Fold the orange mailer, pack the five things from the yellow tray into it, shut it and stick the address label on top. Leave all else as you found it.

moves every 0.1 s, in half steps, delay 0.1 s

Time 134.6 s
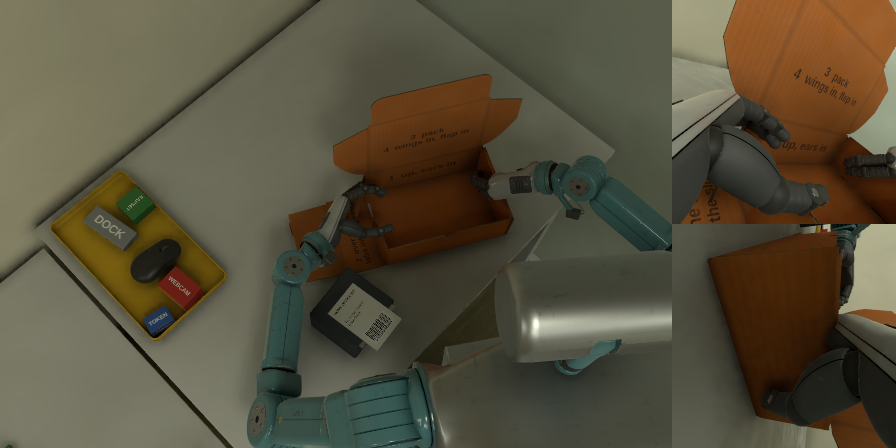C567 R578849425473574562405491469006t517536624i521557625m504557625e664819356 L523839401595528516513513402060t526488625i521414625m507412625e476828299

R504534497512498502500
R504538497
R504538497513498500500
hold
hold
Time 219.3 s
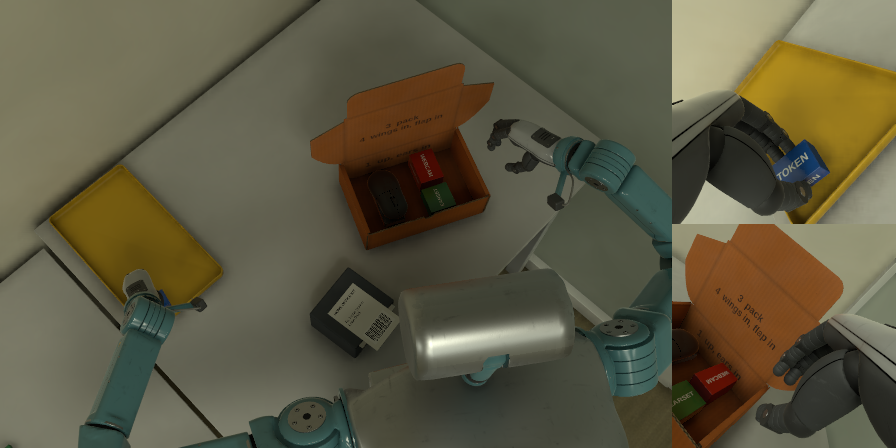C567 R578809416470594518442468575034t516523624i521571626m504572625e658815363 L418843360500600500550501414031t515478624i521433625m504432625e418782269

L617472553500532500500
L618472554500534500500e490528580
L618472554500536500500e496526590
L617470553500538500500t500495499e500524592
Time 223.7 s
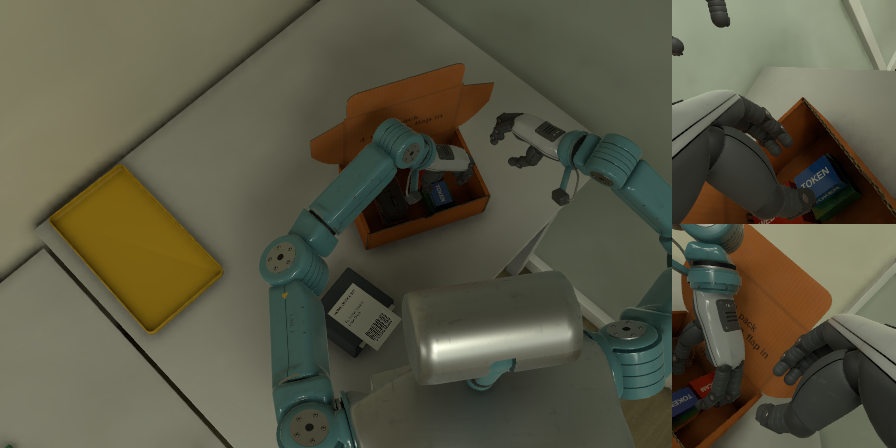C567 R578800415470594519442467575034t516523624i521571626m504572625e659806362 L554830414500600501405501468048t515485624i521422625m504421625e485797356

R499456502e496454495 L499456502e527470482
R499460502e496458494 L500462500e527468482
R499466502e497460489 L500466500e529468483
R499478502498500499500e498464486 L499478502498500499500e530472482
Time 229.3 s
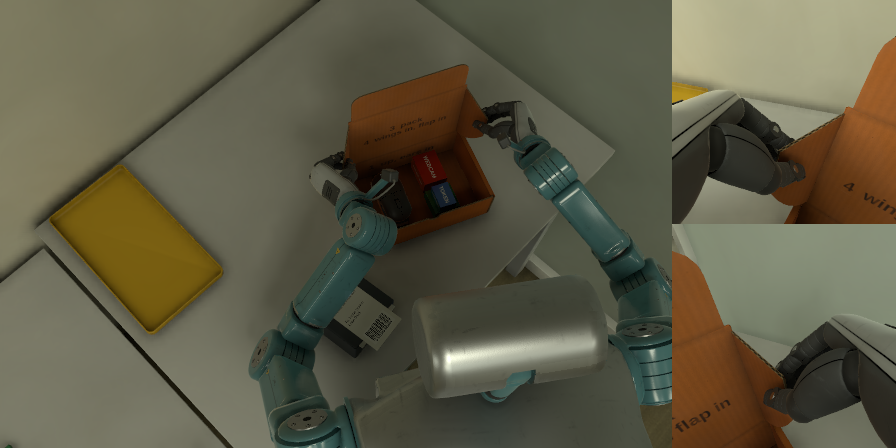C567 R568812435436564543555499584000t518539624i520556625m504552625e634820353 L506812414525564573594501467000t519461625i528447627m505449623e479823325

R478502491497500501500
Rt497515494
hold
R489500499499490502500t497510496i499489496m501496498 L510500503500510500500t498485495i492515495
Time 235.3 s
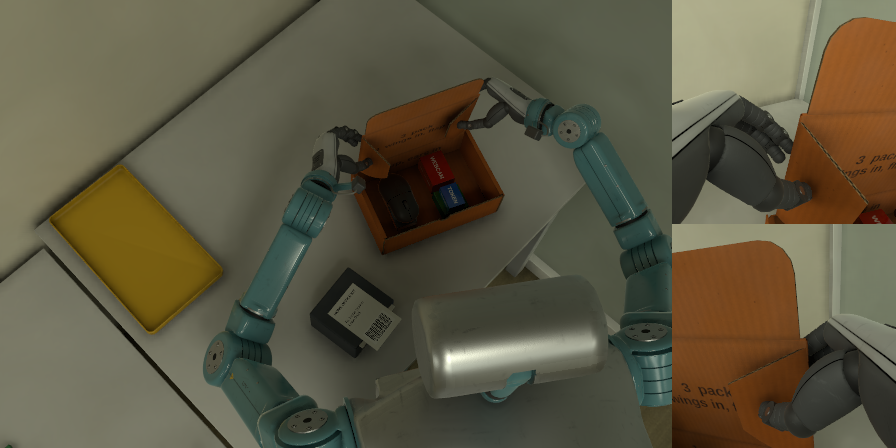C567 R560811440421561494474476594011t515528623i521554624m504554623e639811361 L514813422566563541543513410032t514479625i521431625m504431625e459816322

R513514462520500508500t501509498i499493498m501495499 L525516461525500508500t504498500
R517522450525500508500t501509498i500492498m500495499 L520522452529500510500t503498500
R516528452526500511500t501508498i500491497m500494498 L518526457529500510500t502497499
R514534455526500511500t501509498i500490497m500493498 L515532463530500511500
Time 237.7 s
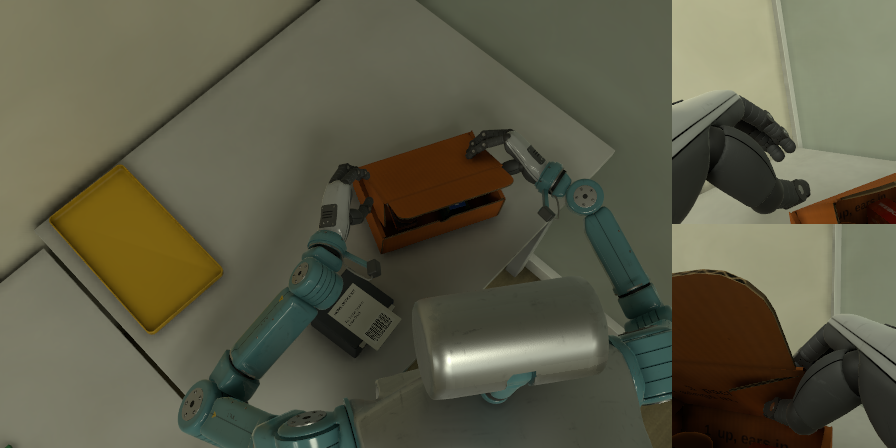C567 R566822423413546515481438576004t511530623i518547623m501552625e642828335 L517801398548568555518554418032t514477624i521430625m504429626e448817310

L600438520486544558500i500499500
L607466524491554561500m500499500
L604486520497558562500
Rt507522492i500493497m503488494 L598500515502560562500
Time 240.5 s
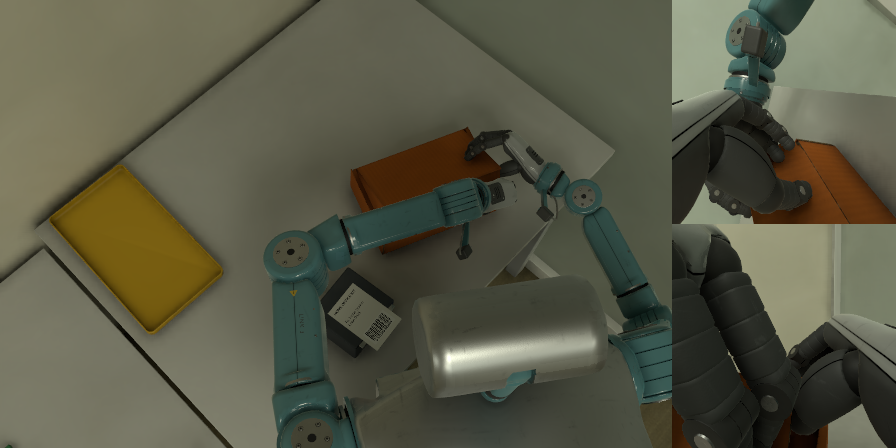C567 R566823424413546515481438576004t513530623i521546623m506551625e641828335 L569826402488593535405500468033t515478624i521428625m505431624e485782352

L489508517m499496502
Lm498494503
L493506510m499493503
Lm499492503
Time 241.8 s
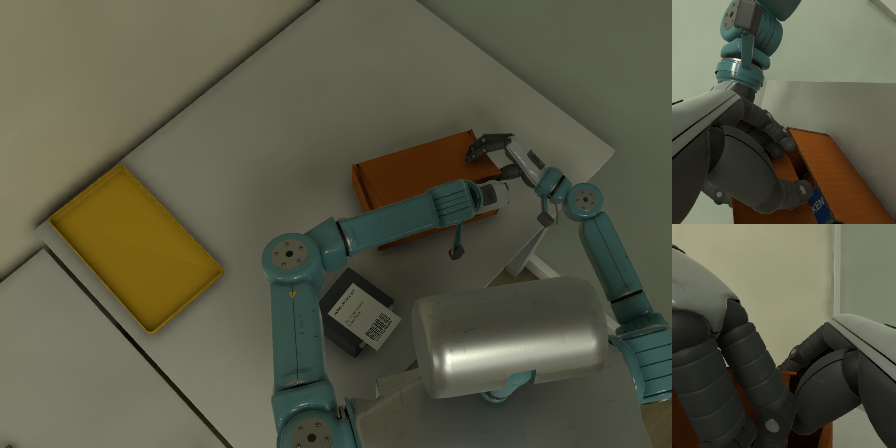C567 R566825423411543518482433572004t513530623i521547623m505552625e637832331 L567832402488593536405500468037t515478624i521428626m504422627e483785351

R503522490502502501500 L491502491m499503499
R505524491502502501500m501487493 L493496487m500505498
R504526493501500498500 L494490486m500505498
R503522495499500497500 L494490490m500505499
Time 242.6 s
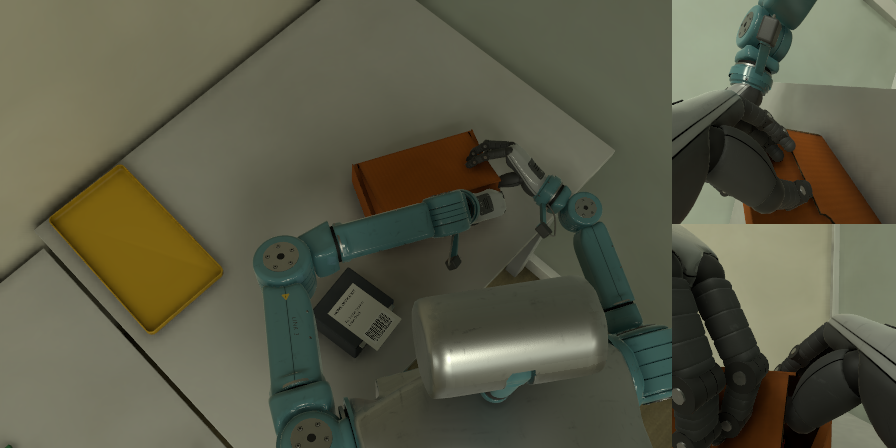C567 R567827421411540521484428568005t514531623i521548623m505554625e633834328 L565831398487593535406500467034t515478624i521428626m504429626e480785351

Rt511522492m500485492 L495482502
L487458503
Rm500481489 L479446505500502500500
Ri499493497m497481488 L472446510500504500500
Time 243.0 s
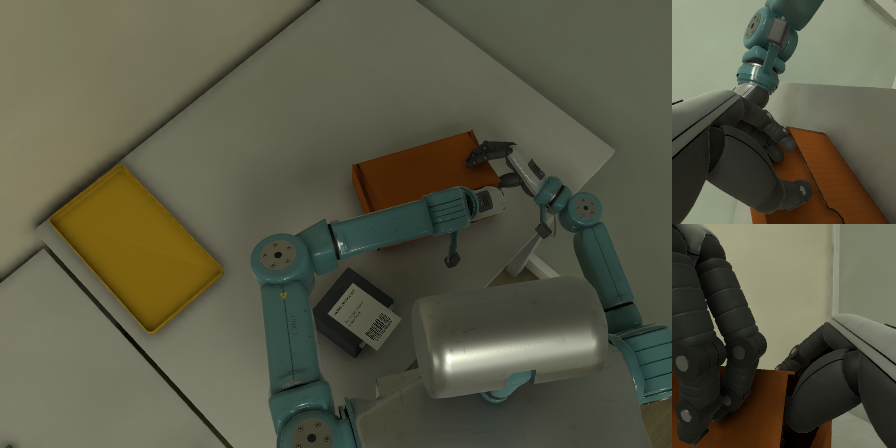C567 R567828421411540521484429568005t516531624i521549624m509553625e633834328 L564825398488593536405500467034t515478624i521428626m504429626e478781351

L463456519
Ri499494497m499484491 L457470527500502500500
Rt511522491i500495498m501485492 L456486533
Rm500484491 L458498537
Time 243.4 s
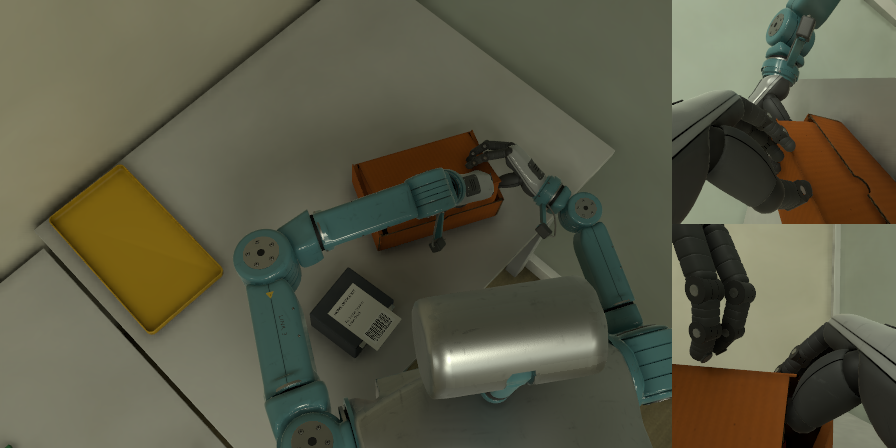C567 R567827421411540521484428568005t515531624i520548624m506554625e633834328 L556817402488593536405500469034t515478624i521428626m504429626e472777350

L466514534
L475530527
Rt509521492m498480488 L486528515
L495512506
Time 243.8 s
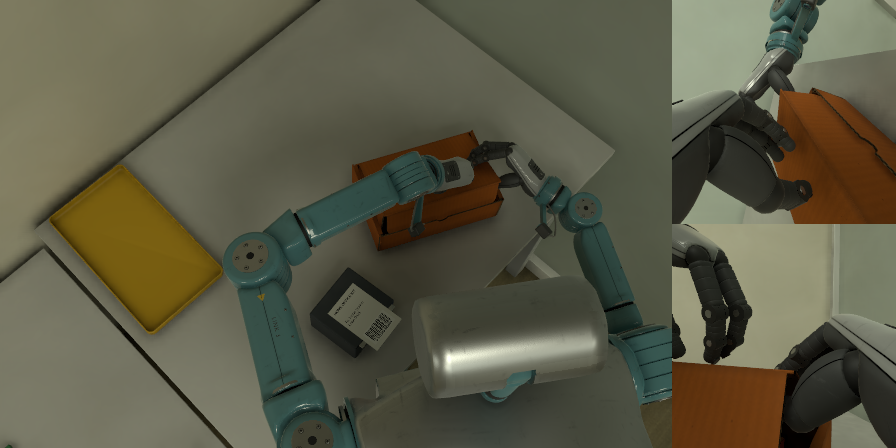C567 R567828421411540521484429568005t516532623i521549624m508554625e634834328 L549821409488593536405500469034t515478624i521428626m504429626e470779349

hold
Rm499483491 L500502500
hold
Li499500499
hold
L500504500
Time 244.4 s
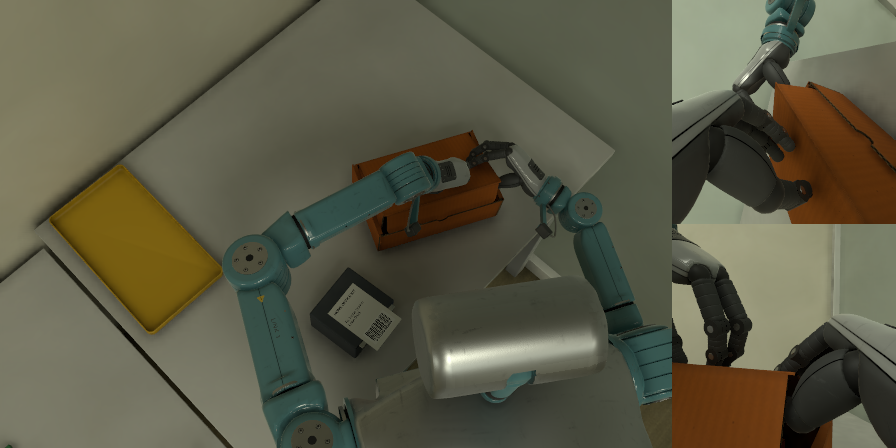C567 R567827421411540521484428568005t515531623i521548624m505554626e633834328 L549822409488593536405500469034t515478624i521429625m504429626e470780349

hold
Li501500501
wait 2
Rt509519493i499496498m500485492
R500510500t504508498i500498499m500493497
Rt500499500i500501500m500501500
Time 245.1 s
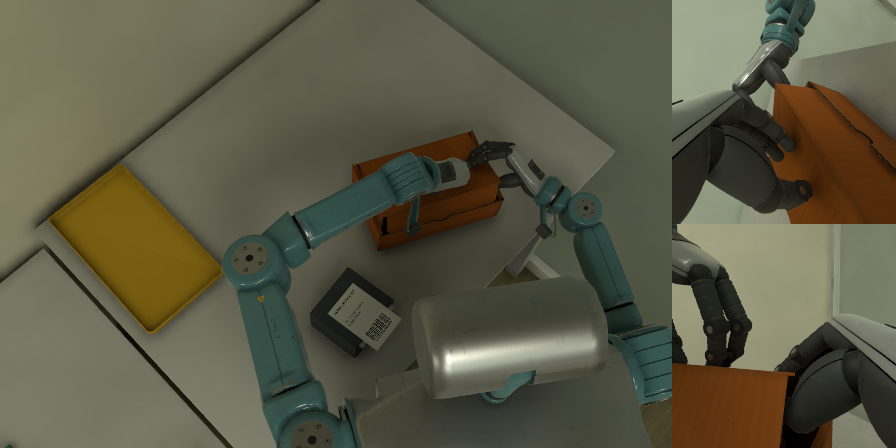C567 R567828421411540521484428568006t515531624i521549624m506554626e633834328 L549822409488593536405500469034t515478624i521429626m504429626e470780349

R501508498t500499500
Rt500499500i500502500m500502500
R503506499t501498500i500502500m500502500
R520504506t501496500i500505500m500505500 Li500499500
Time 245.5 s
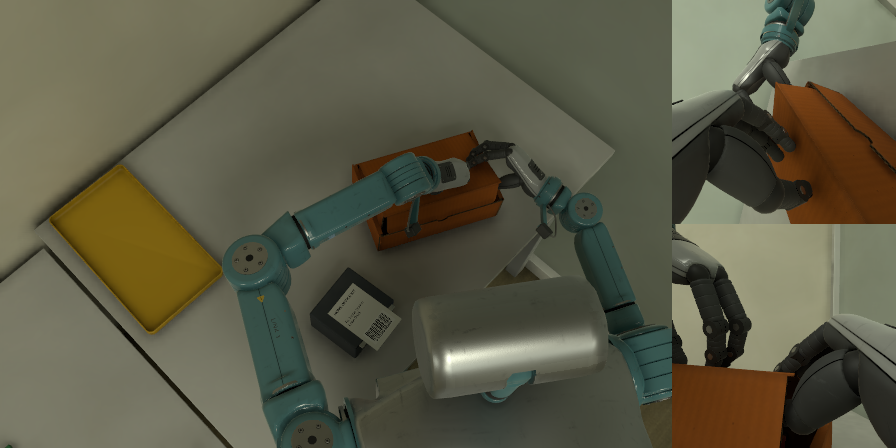C567 R567828421411541520484430569012t514528624i521551624m506558626e634834328 L549822409488593536405500469034t515478624i521429626m504429626e470780349

R540502514t501495500i500514500m499510499
R555498519t501496500i500516500m499509498
R558490519i500510501m499505499
R558470519t501501500i500503501m499500500
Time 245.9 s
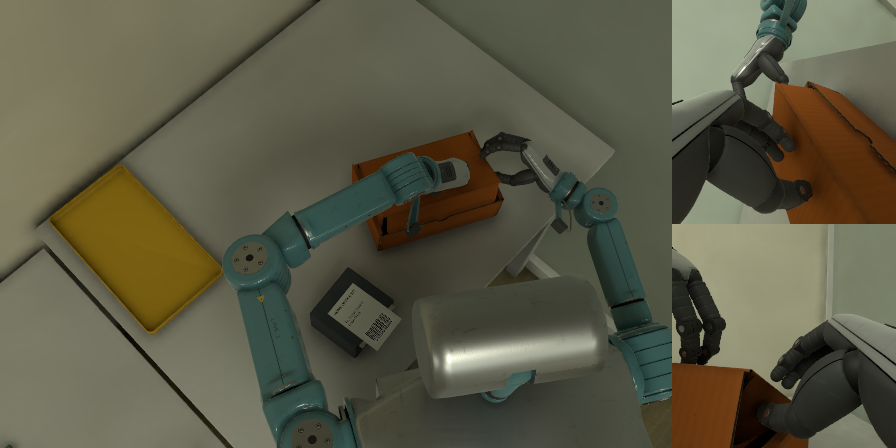C567 R577827424411541520483430569029t515523624i521566624m505567625e638832330 L549822409488593536405500469034t515478624i521429626m504429626e470780349

R559446517501500494500t500503501i500499501e553466520 L500502500
R562416511504496466500t500505500e604426533 L503512495
R559402503507490438500t500505500 L503526490e498506499
R539430498503492450500 L504534488
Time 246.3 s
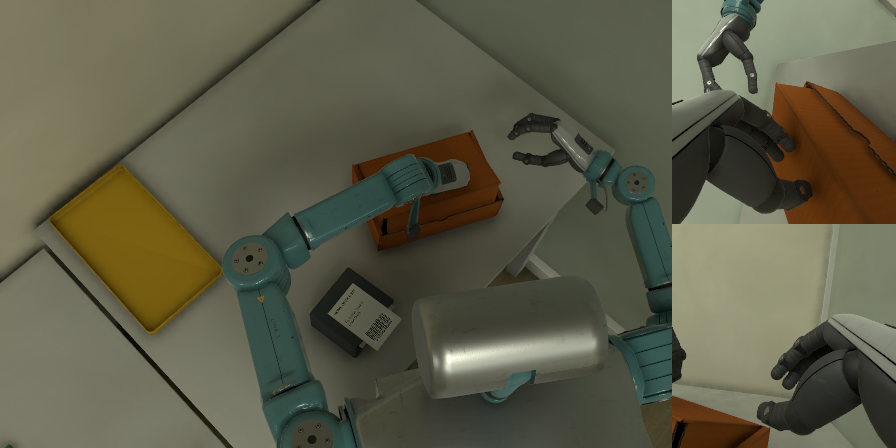C567 R591812426422560519465434566024t515527624i521566625m504566625e657817337 L549824408488593536405500469034t515478624i521429625m504429626e469781349

R517474498501498480500 L503534490i501499500
R503498499 L502536492
R499500502500500500500 L502534496
L502534496
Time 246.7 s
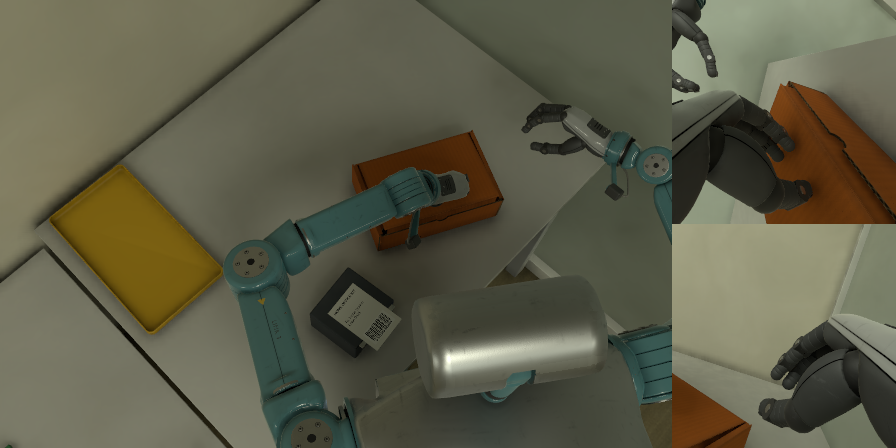C567 R593809426428567518458437566022t515528624i521566625m504566625e661812338 L549831407488593536405500469034t515478624i521428625m504429626e469784348

L502534496
L501524498
L496514498
L489494499
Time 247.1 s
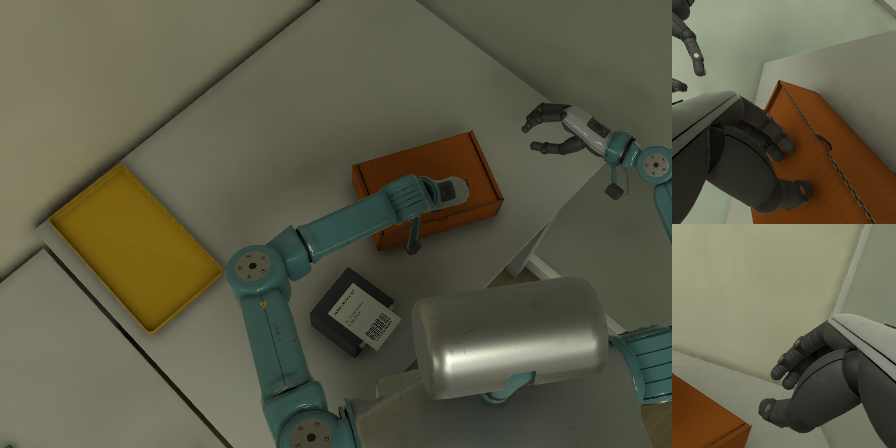C567 R593809426428567518458437566022t516528624i521566625m504566625e661811338 L550834406489592537405501469033t516478624i521430625m504429626e470786347

L479468501
R500500500 L464438504
L448420500
L430422500i499501500
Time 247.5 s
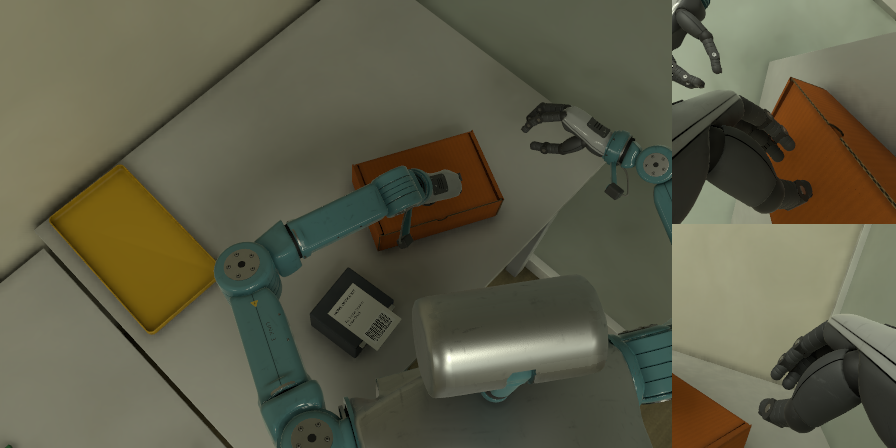C567 R593809426428567518458437566022t515528624i521566625m504566625e661812338 L543823406488593536405500469034t516478624i522428625m504429626e463781347

L421432500
L445458498
L479484498
hold
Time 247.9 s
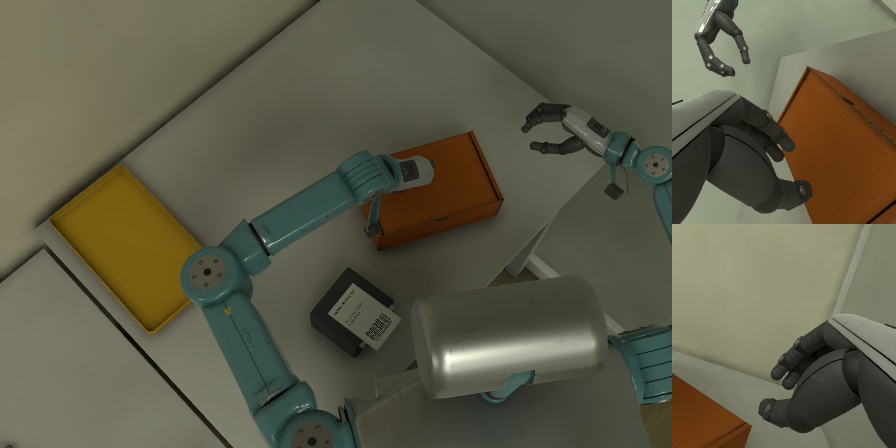C567 R593809426428567518458437566022t515528624i521566625m504566625e661812338 L531814406489593536405500469034t516478624i521429625m504429626e455776343

hold
hold
B496496505
B490488515
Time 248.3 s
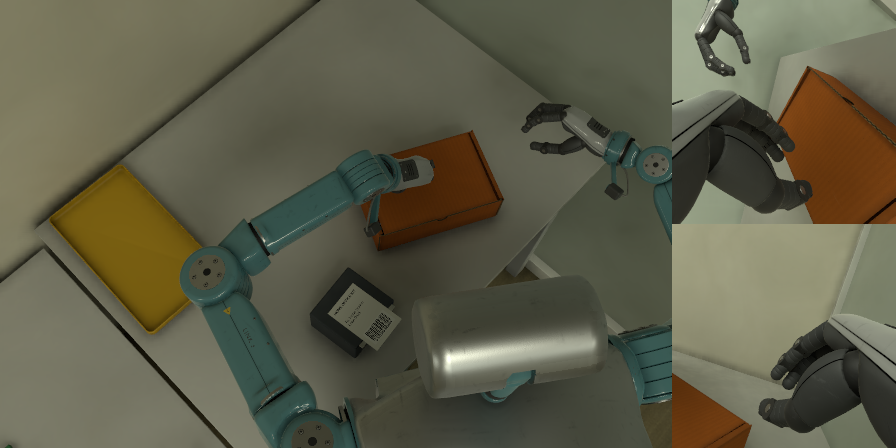C567 R592809426428567518458438566022t515528624i521566625m504566625e661812338 L531814406488593536405500469034t516478624i521429625m504429626e455776342

B482478526
L503498499 B474469536
B468462545
B464457552
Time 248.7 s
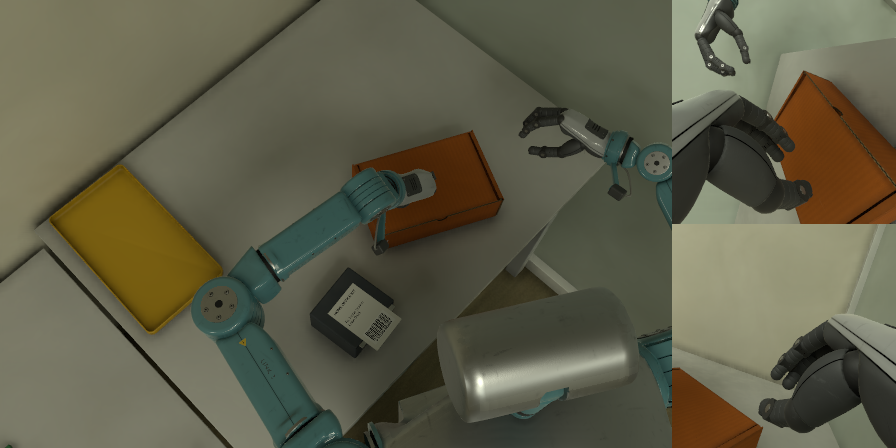C567 R591809422427567510451437561022t515528624i521566625m504566625e669812342 L532814395485593534409500459034t516478624i521429625m504429626e463776324

B462453556
B461451559
B460450559
B461452557
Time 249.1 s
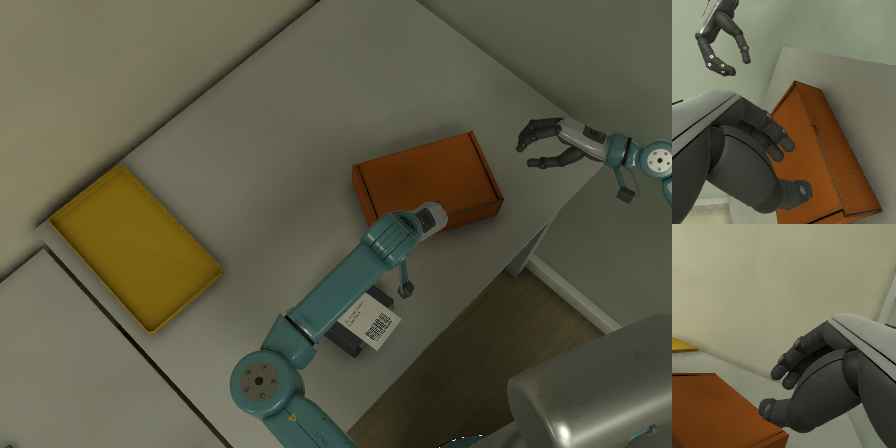C567 R589809415426567497441437551022t515528624i521566625m504566625e680812350 L536814378479593531417500444034t516478624i521429625m504429626e481776296

B464456553
B469462546
B474469538
B480477529
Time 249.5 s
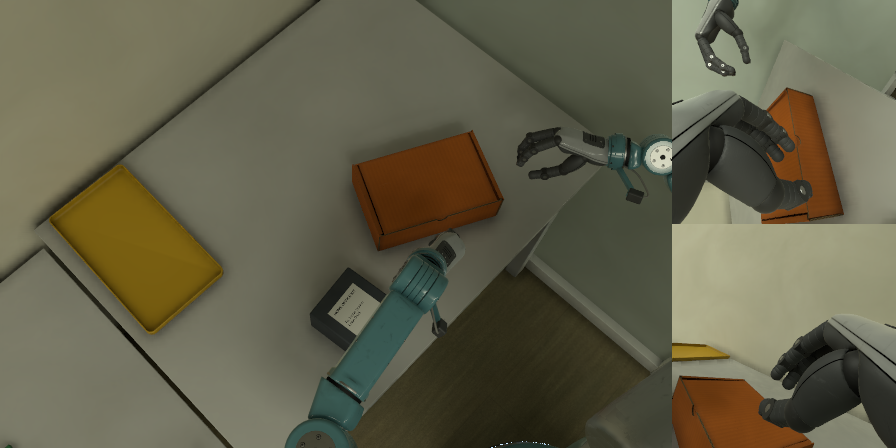C567 R589809409427567486434437542022t515528624i521566625m504566625e688812358 L542814365474593528427500432034t516478624i521429625m504429626e499776276

B488485518
B495494507
hold
hold
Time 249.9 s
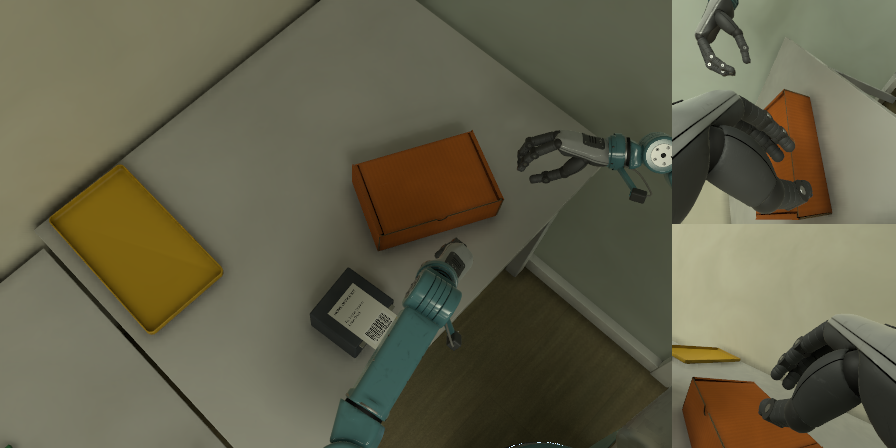C567 R589809408428567484433437540022t515528624i521566625m504566625e690812360 L543814362473593527429500430034t516478624i521429625m504429626e503776272

hold
hold
hold
hold
R478506520523488482500t500494500i500506500m500506500 L492514480514472494500t500499500i500501500m501501500
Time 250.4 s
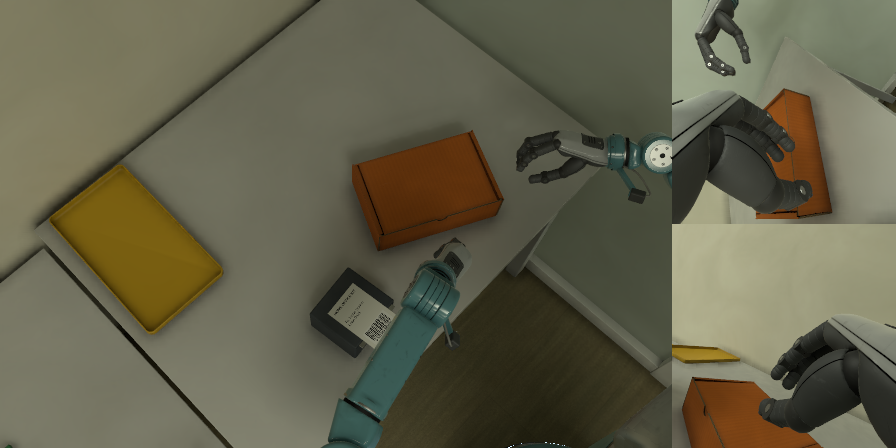C567 R589809408428567484433437540022t515528624i521566625m504566625e689812360 L543814362473593527429500430034t516478624i521429625m504429626e503776272

R456512542544474462500 L487526460529446488500t500493499i500505499m501503499
R443512549555470454500 L484532452538436483500t500498500i500502500m500503500
R446514549555470454500 L486528452538436483500t500495499i500504499m500503499
R448516549554470456500t500499500 L488528453538434483500t501487497i500508498m500505499
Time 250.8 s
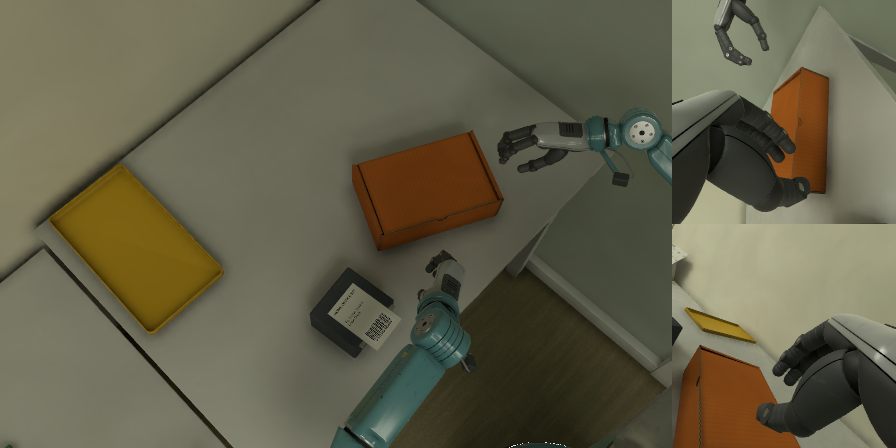C567 R580813416449586497414450508034t515523624i521571625m504571625e673803374 L540819354470589535460521411027t516474624i521432625m504431625e500790258

R446516549554470456500 L486526457538434483500t500501500i500500501m500499500
R445516546556470457500 L484528456538434483500i500497501m500498500
R451514542552474459500 L485528454539434486500t499508502m500498501
R470508527533484474500 L487530455537434485500
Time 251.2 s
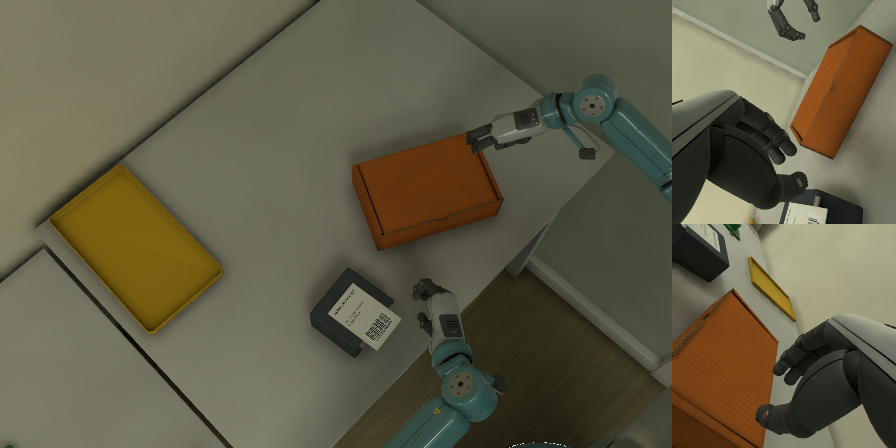C567 R570817428477594525405484473034t515522624i521571625m504572625e653792380 L537825345462582542508548413025t516473624i521433625m504432625e509811249

R488502510512494490500 L489530456537434485500
L488530458537432485500e570564495
L489530461534438486500
L492518476522460493500
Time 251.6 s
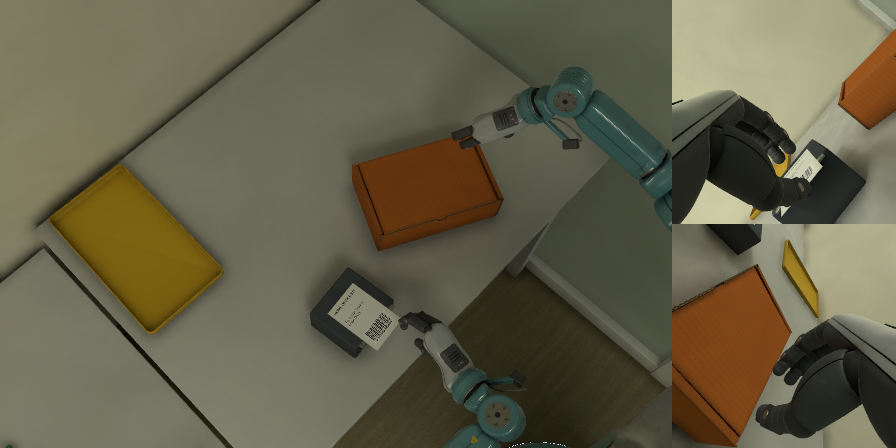C567 R568817430483593534406494468034t515522624i521571625m504572625e650791381 L534830335451576543551565444028t515475624i521432625m504432626e524825247

L497508492
L500502500
hold
hold
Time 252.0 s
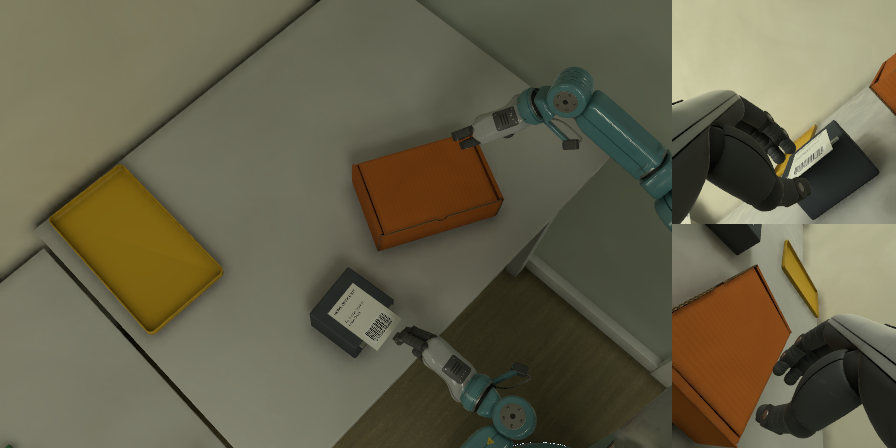C567 R568817430483593533405494468034t515522624i521571625m504572625e650791381 L534832333447574541558567454028t515475625i521432625m504432626e526827247

hold
L499500502
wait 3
L486514509t500494500i500505500m500506500
L475528518
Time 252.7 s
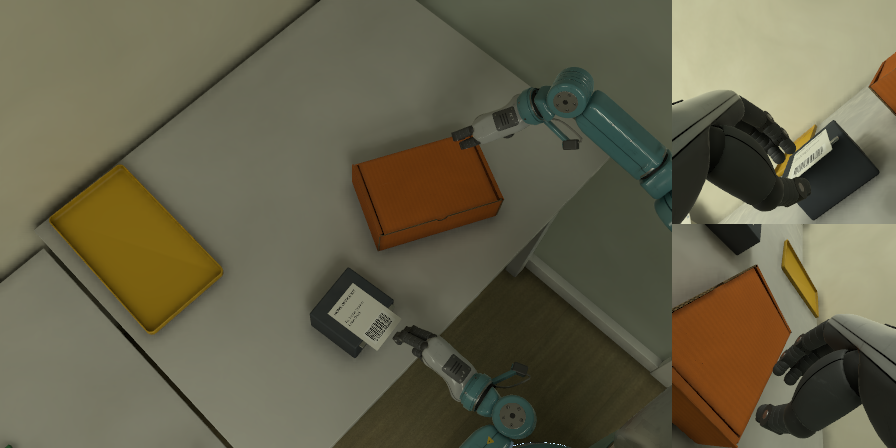C567 R568817430483593533405494468034t515522624i521571625m504572625e650791381 L532833334447574541558567454026t515474625i521433625m504433626e526827247

L467528526t500494500i500505500m500506500
L466518527t500495500i500505500m500506500
L469508525t500495500i500505500m500506500e486488509
L474502520t500495500i500505500m500506500
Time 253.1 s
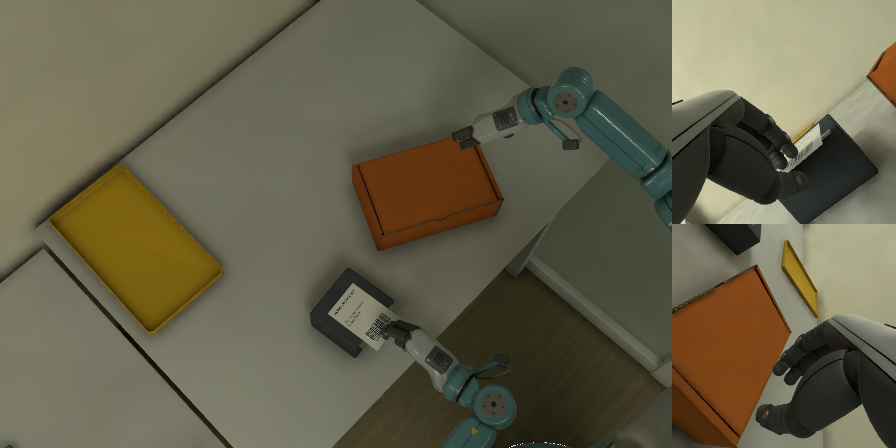C567 R568817430483593533405494468034t515522624i521571625m504572625e650791381 L525837339447574541558567454011t515467625i521439625m504441626e524825247

L485500512t500495500i500505500m500506500
Lt500499500i500505500m500501500
R499502502 Li500505500m500500499
Li500506500
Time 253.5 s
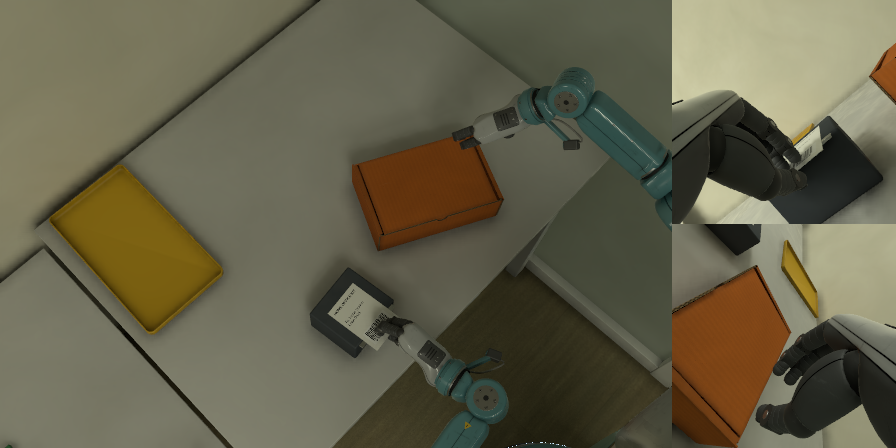C567 R568817430483593533405494468034t515522624i521571625m504572625e650791381 L524837341447574541558567454007t515467625i521445626m504445625e523824248

L496502503t501494498i500501499m500502499
Lt501490497i500503498m500504499
Lt501485496i500504497m500505499
Lt501489498i500502499m500503500
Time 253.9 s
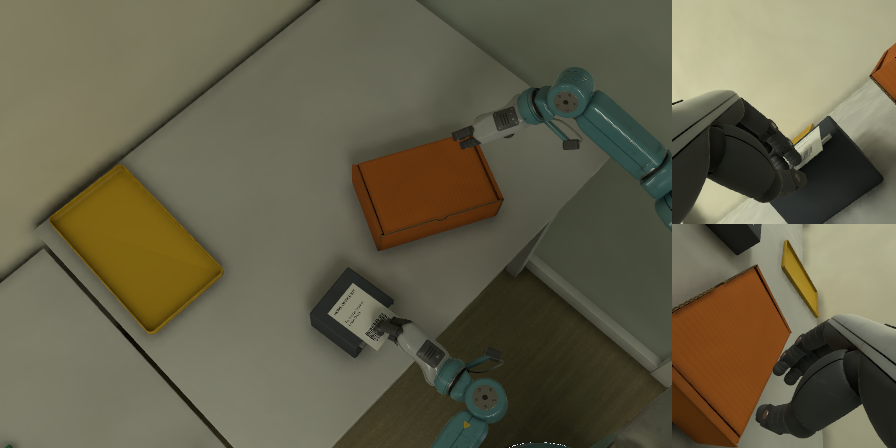C567 R568817430483593533405494468034t515522624i521571625m504572625e650791381 L524837341447574542558567454004t515466625i521448624m504445625e523824248

L497502501m500503499
hold
L497502501t501490497i500502499m500504498
L505488494t501489496i500503498
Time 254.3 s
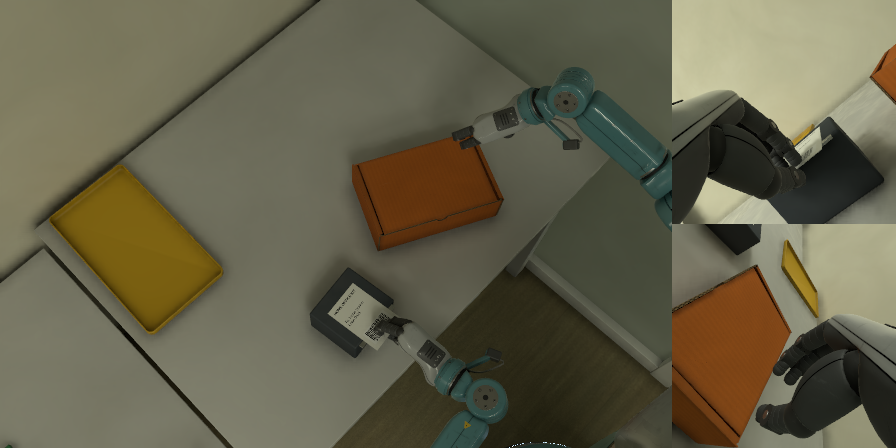C567 R568817430483593533405494468034t515522624i521571625m504572625e650791381 L524837341447574542558567454003t515465625i521448624m504445626e523824248

L514472487
L523452482501504498500i499507498m501506498
L521430481502508501500i499507498e485486503
L512416486504512502500t500495499m500503499e474478507
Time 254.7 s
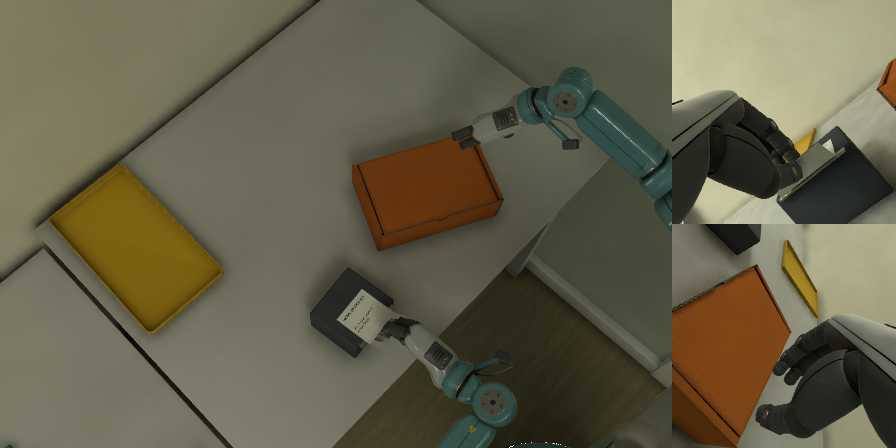C567 R568817430483593533406494468034t515522624i521571625m504572625e650791381 L527827338448574544557568453000t515460623i521449624m505448625e521823248

L511410492505516503500e470474509
L515424514506524505500
L521448542508528506500t501493498
L521476576508526506500
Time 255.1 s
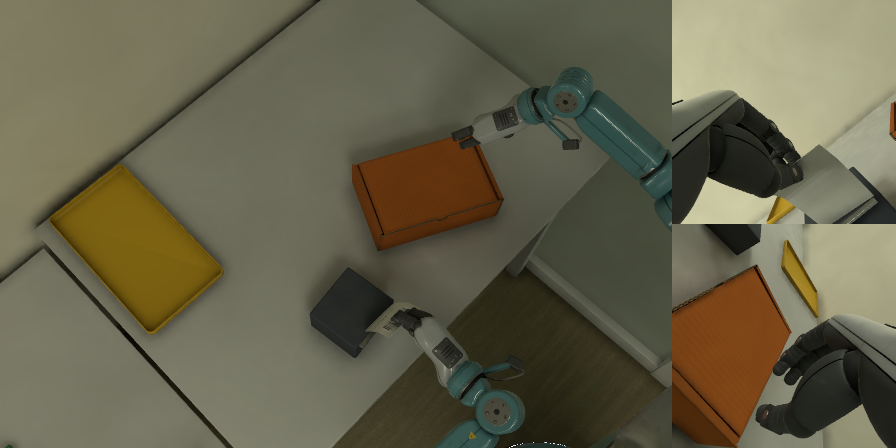C567 R568817430483593533405494468034t515522624i521571625m504572625e650791381 L531811341454570555546571448000t515460624i521449624m504448625e516818251

L523494600507520504500e508484554
L522500610505516503500
L523500613505514503500
L521502612505514503500
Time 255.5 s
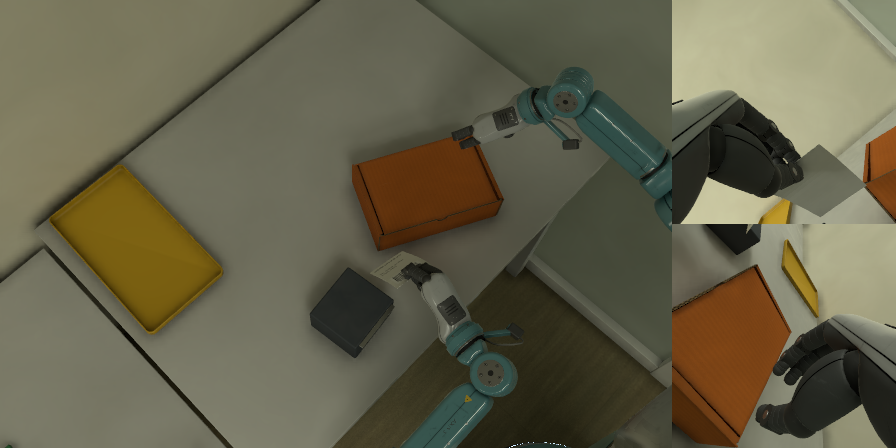C567 R568817430483593533405494468034t515522624i521571625m504572625e650791381 L536810364459566563537575445000t515460624i521449624m504448625e520815264

L521502612504514502500e528474568
L521502612504514502500e531468570
L520500614505514503500e539468568
L521502612505514503500e544464568
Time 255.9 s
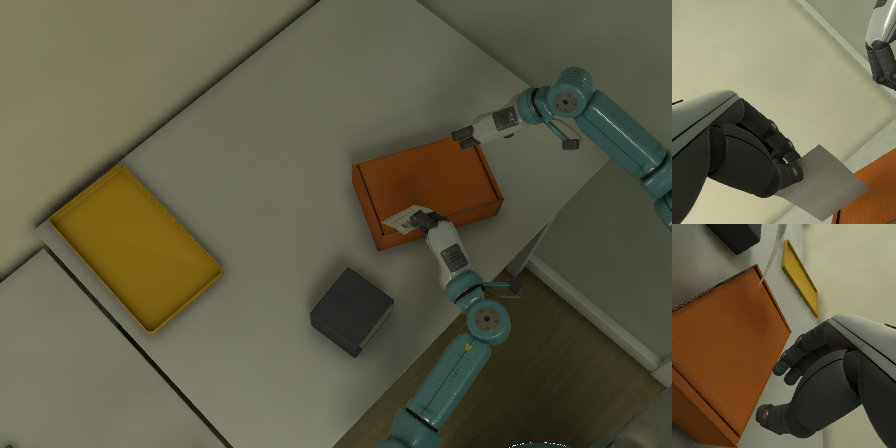C567 R568817430483593533405494468034t515522624i521571625m504572625e650791381 L540810388464564568531577444000t515460624i521449624m504448625e527809279

L521502612505516503500e539444572
L520504614505520503500e538426574
L516506605507522504500e546426569
L511524557509518505500e535468536
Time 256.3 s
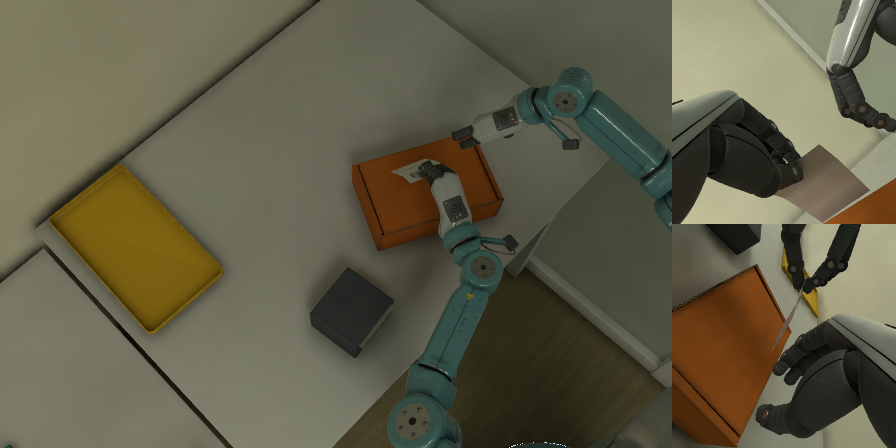C567 R568818431483593533405494468034t515522624i521571625m504572625e650791381 L545811412472560575521580444000t515460624i521449624m504448625e537795294

L509546509511510505500e519514503
L506560483510504503500e509536487
L507560477508502502500t500493498i500506498e508536484
L507552477508500502500
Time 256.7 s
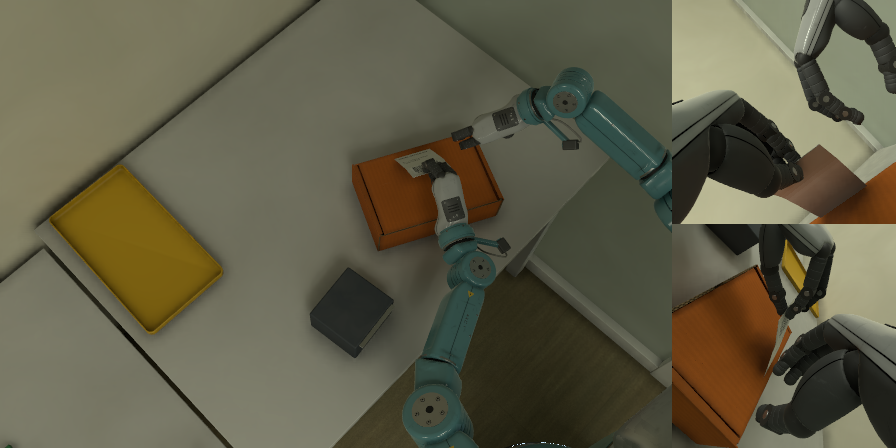C567 R568817430483593533405494468034t515522624i521571625m504572625e650791381 L546821412475554580516584449000t515460624i521449624m504448625e540800293

L507542477510500503500
L507538477510500503500
L506534476508500502500
L506520485
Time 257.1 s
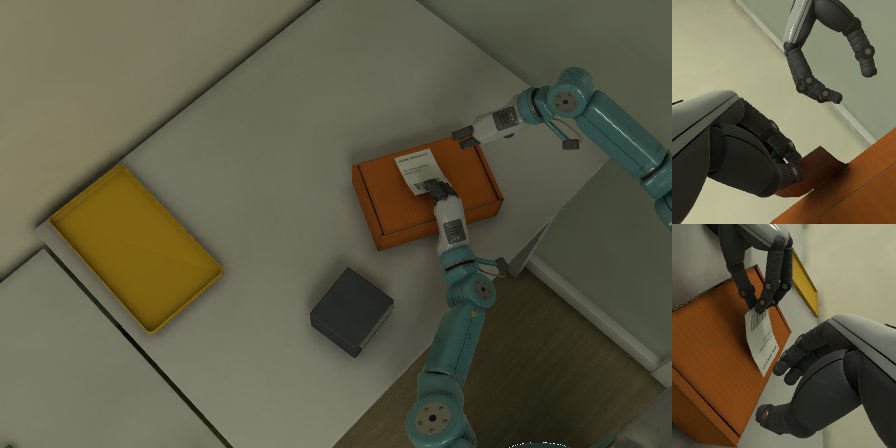C567 R568817431483593533405494468034t515522624i521571625m504572625e650791381 L548829407474548584515588455000t515460624i521449624m504448625e541806290

L503506495502500501500
hold
hold
R455518488
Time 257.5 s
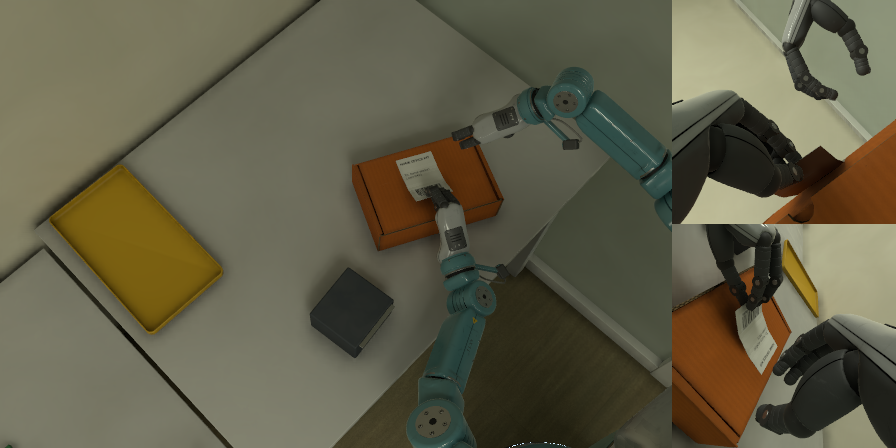C567 R568817430483593533405494468034t515522624i521571625m504572625e650791381 L548830406474547584514588455000t515460624i521449624m504448625e541806289

R412536475 Li499507497
R395546473
R405548483
R430548491
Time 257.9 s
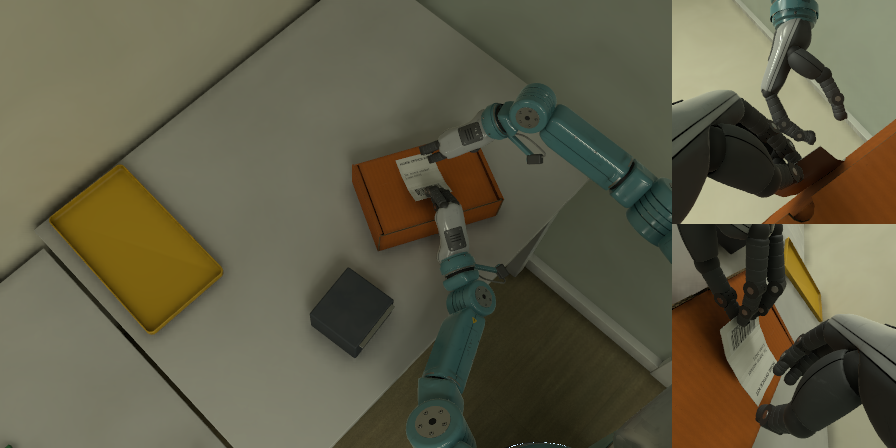C567 R549826426483593533405494468034t515522624i521571625m504572625e633791377 L548830406473547584514588455000t515461624i521450624m504448625e541806289

R453544496
R477536502
R492528503
R499516502
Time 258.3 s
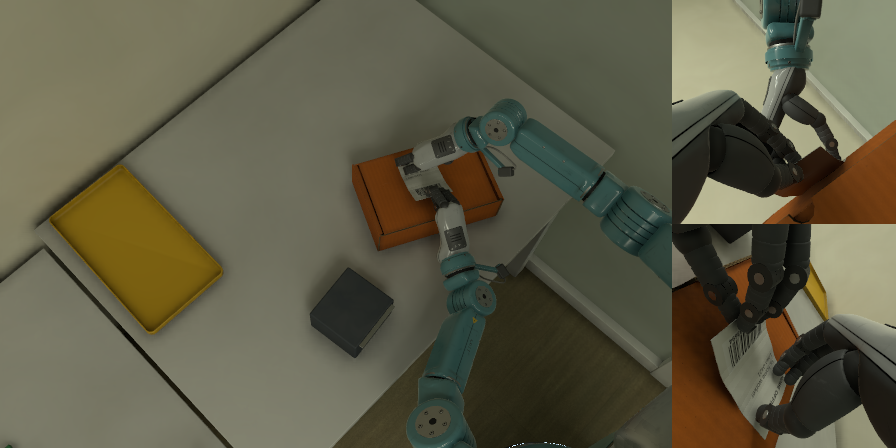C567 R542833425483593533406494468035t515522624i521571625m504572625e625790374 L548830406473547584514588455000t515461624i521450624m504448625e541806289

hold
hold
Lt500496499i500503499m500501500
L499500502t501500500i500501500m500501500
